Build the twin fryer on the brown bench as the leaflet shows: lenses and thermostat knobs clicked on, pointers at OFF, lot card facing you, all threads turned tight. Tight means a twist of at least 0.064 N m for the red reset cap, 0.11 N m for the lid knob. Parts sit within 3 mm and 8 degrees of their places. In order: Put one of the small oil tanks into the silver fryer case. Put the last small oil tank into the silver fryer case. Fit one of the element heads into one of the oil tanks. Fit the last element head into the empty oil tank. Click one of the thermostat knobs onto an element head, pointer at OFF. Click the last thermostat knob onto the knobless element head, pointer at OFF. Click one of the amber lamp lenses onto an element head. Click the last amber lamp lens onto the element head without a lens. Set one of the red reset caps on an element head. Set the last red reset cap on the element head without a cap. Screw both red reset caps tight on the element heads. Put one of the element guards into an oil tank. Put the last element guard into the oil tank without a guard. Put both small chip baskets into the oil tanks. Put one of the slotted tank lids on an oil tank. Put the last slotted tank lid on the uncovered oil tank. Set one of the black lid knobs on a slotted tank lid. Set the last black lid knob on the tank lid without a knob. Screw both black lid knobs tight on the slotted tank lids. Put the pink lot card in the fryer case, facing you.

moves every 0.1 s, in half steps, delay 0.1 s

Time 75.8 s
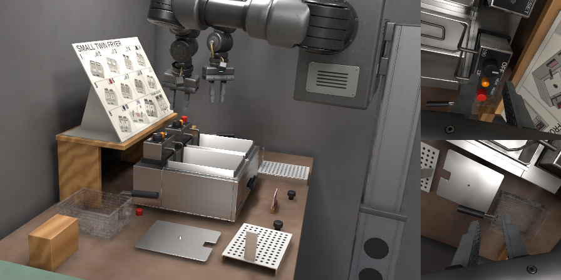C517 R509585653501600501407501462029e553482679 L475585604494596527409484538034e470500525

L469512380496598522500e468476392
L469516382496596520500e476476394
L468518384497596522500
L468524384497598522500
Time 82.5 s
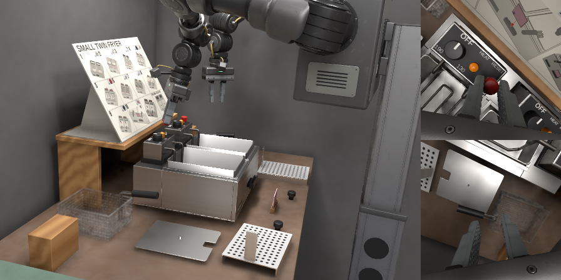C517 R509585653501600501407501462029e553482679 L468590587474596494475499597020e480490541

hold
L498512499
L499526498498500499500
L499532498
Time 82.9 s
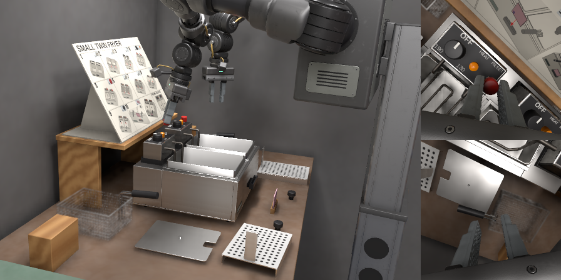C517 R509585653501600501407501462029e553482679 L468591587474596494475500597020e480492541

L500528500
L500522500
L500518500
L500510500
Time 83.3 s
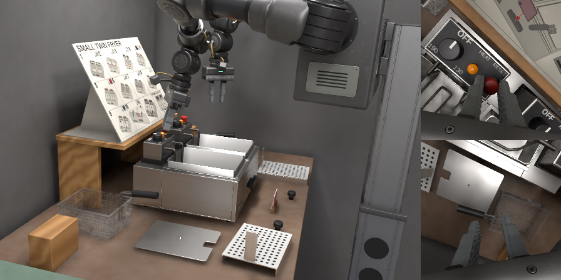C517 R509585653501600501407501462029e553482679 L468596587474596493475501597020e480496542

hold
L500502500
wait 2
L500502500500500500510
L500502500500500500503
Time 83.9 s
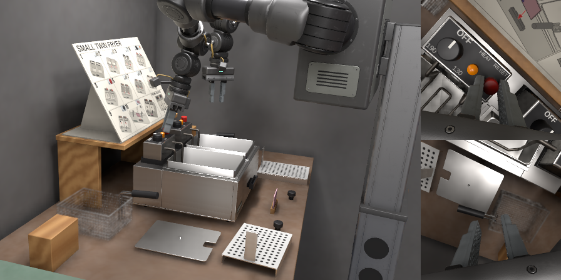C517 R509585653501600501407501462029e553482679 L468597587474596493475500597020e480496542

R493500496 L504492501
R485498487 L508472502
R469496472 L512450502502492499500
R454494459 L514436502503476497500
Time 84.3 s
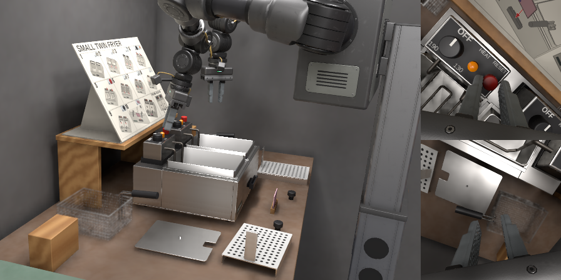C517 R506585651501600501407501462029e550482677 L469593588474596493473500596023e480493542

R441496447 L512442502502454492506e511466505
R432496442 L506458500503432490500e515474513
R428498441498500501500 L500478500505416491500e510490509
R428502441 L498488499507410492500e505492504
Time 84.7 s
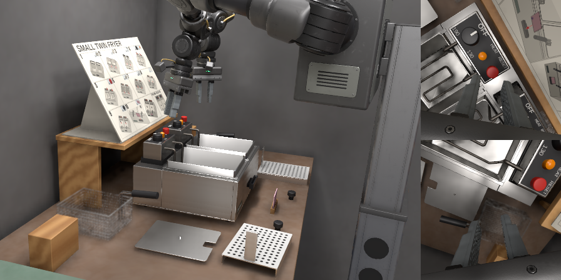C517 R494584640501600500407501462029e540483667 L471584588483598487437500578029e482488543

R433510444 L498494499509410492500e495504494
R439520446 L496496499511408493500e490504486
R454534459 L495500496512406495500e482512478
R472542475 L494502498513404498500
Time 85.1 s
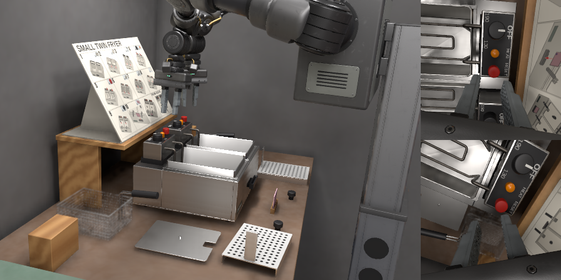C517 R482588630501600500407500462029e530488655 L470583588496599487404500528029e480489541

R488542490500500500494 L494504498513402500500e472522462
R496534499 L494510500512400502500e476514463
R500530500 L496520501511404503500e477520466
R500524500501500502500 L497536497511412503500e476536468
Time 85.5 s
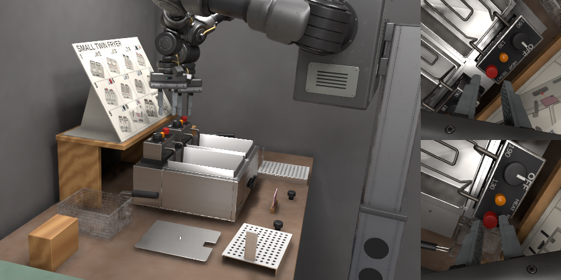C517 R480594629501600500407501462023e528492653 L469584587501600494405499470029e476491536

R502518501 L499548498510434503500e479546473
R500510500 L496548499505464504500e488538486
L498542499501488502494
L500536500
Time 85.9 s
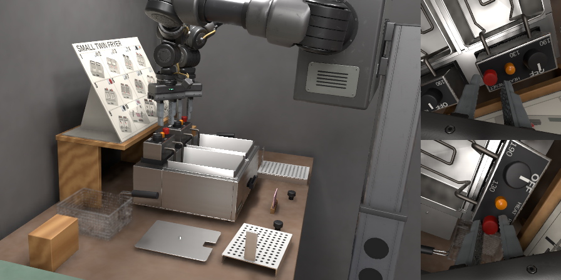C517 R480597629500600500407500462023e528495653 L468593587500600500423500437029e473499532

L502526501
hold
L500502500
hold
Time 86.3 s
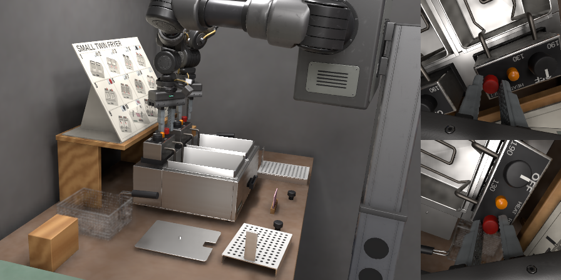C517 R480598629500600500407500462023e527495653 L468597587500600499423500437023e473502532

hold
hold
hold
hold
R500498500500500500494 L501500498500500500494
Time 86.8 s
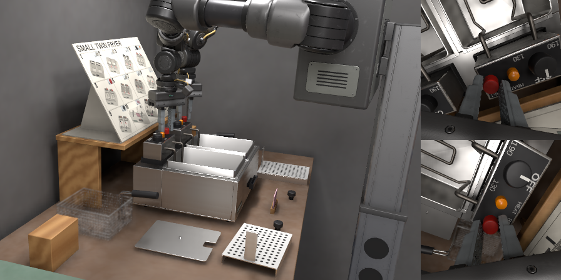C517 R480597629500600500407500462023e527495653 L468597587500600499423500437023e473502532

hold
hold
L500500500500500500494
R500500500500506500500 L500500500500504500500
R500500500500532500495 L500500500500532500500
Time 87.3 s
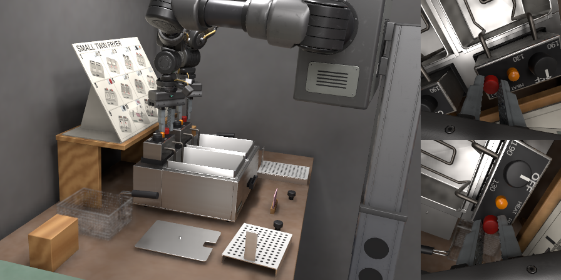C517 R480597629500600500407500462020e528495653 L468597587500600499422500437020e473502532

R500500500500564500500 L500500500500564500500
R500500500500594500500 L500500500500596500500e505474506
R500500500500612500500 L500500500500614500500
R500500500500622500500 L500500500500624500500
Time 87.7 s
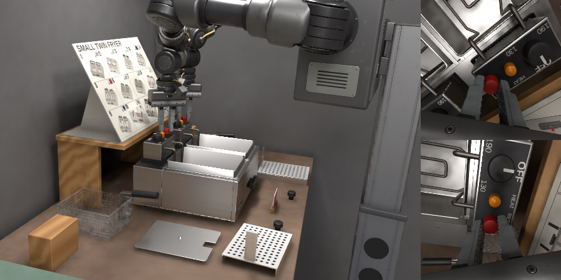C517 R480597629500600500400500508020e528499655 L468597587500600500402500478020e474499533

R500500500500622500500 L500500500500624500500e511464512
R501500498500622500500 L498500499500624500500e509476511
R501500498500624500500 L498500499500624500500
R501500498500624500500e503510505 L498500499500624500500e500498500
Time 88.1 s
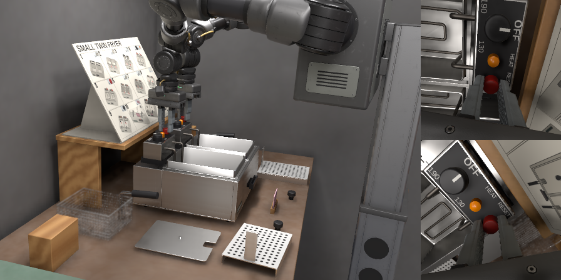C517 R480597629500600500430500571020e529503656 L469597587500600500412500548020e475494535

R500500500500624500500e501502502 L498500499500624500500e500500500
R500500500500622500500e500496500 L498500499500624500500e500502500
R500500500500624500500e500496500 L498500499500626500500e500500500
R500500500500624500500e500500500 L498500499500624500500e499500498
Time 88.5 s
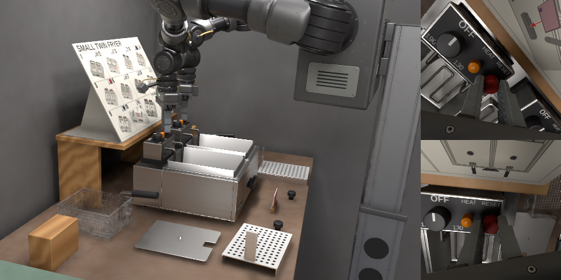C517 R481598629500600500515500599020e529504657 L469597587500600500487500599020e476494535

R500500500500624500500e500500500 L498500499500624500500e500500500
R500500500500622500500e501504502 L498500499500624500500e500500500
R500500500500622500500e500498500 L498500499500624500500e500500500
R500500500500622500500 L498500499500624500500e501494498
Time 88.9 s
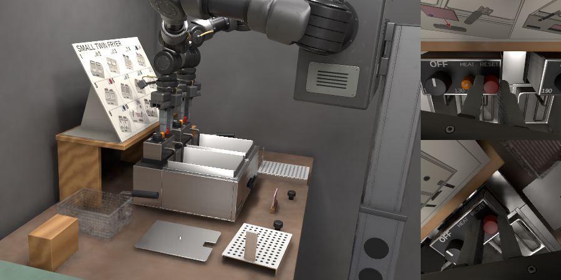C517 R480598629500600500577500564020e529505657 L469597587500600500557500582020e476494535

R500500500500622500500e500498500 L498500499500624500500e501494498
R500500500500624500500e500500500 L498500499500624500500e499500498
R500500500500624500500e499494498 L498500499500624500500e497502495
R500500500500624500500e499498498 L498500499500624500500e499502498
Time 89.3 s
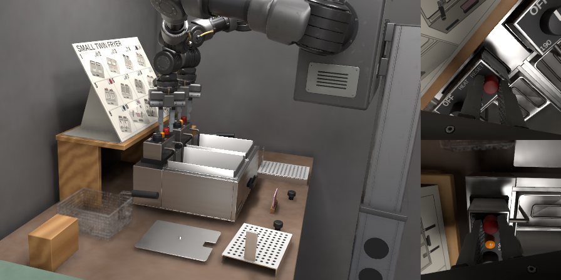C517 R480598629500600500597500477020e529505657 L468598587500600500600500504020e476494536

R500500500500624500500e500500500 L498500499500624500500e500500500
R500500500500622500500e500500500 L498500499500624500500e499500498
R500500500500624500500e500504500 L498500499500624500500e499502498
R500500500500624500500e500498500 L498500499500612500500e505490506
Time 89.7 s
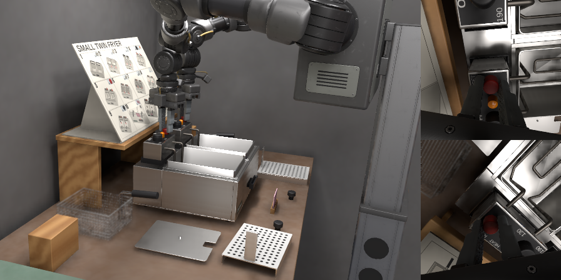C517 R480598629500600500549500413020e529505657 L468598587500600500570500429020e476494535

R500500500500622500500 L498500499500592500500
R500500500500608500500e501510502 L498500499500556500500
R500500500500592500500
R500500500500556500500
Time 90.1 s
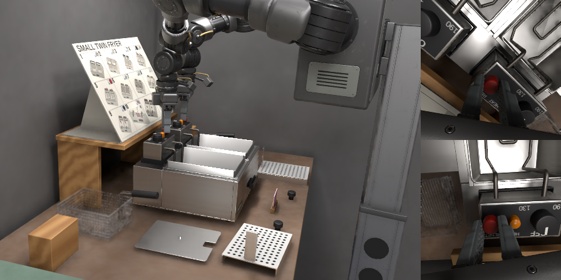C517 R480598629500600500475500403020e529507657 L468598587500600500524500403020e477492536

L498500499500500500500
hold
hold
R500500500500500500510 L498500499500500500510
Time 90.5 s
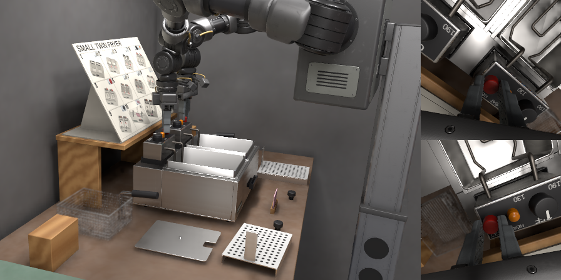C517 R480598629500600500459500409020e529507658 L468598587500600500523500403020e477492537

R500500500500500500503 L498500499500500500503
R500498500500498500500 L500500500500496500500
R501492498500482500500 L501494498500478500500
R501484498500458500504 L501488498500456500500
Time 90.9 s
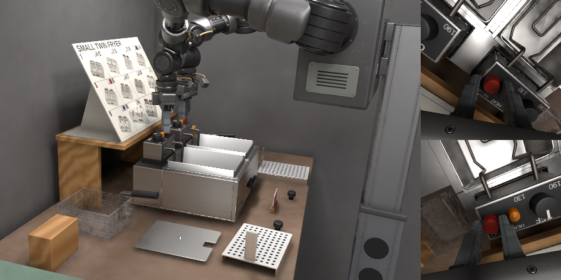C517 R480598629500600500460500409023e530507658 L468598587500600500524500403023e477492536

R501486498500424500500 L501488498500422500504
R500494500500394500500e497470495 L501494498500394500500
R500500500500378500500 L500498500500374500500
R500500500500374500500 L500500500500370500500
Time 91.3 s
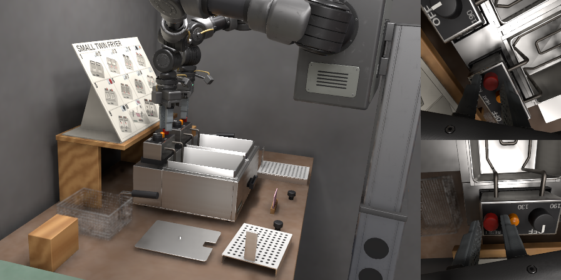C517 R480596629500600500502500400027e529504657 L468596587500600500564500423027e475494534

R500500500500374500500e495472488 L500502500500370500500
R500500500500372500500 L502500501500370500500
R500498500500374500500 L500500500498370499500
R502500499500374500500e495466482 L500500500498372499500
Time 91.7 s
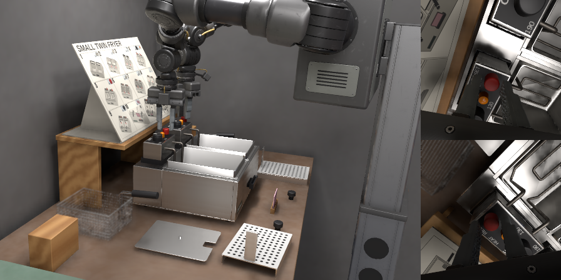C517 R480596629500600500583500444027e528497655 L468596587500600500599500510027e473502531

R500498500500374500500e498476487 L500500500500372500500e496510499
R500500500500374500500e498488493 L502500499499372502500e500494500
R500498500500374500500e500498500 L501498498499370502500e502496501
R502500501500372500500e501502502 L502500501500370500500e501500502
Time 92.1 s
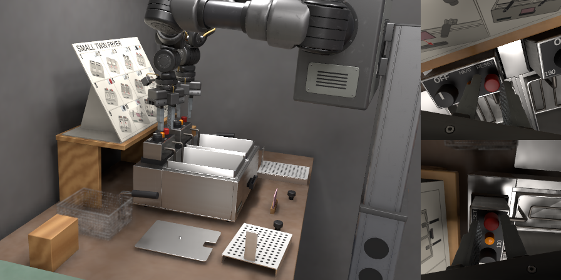C517 R480596629500600500599500514027e528493653 L468596587500600500566500575027e472503531

R502500501500372500500 L500500500500370500500e500502500
R500500500500374500500e501500502 L500500500500370500500e503498503
R500500500499374502500e503504505 L500502500500370500500e501498502
R501502498499374502496 L500500500500370500496e500502500
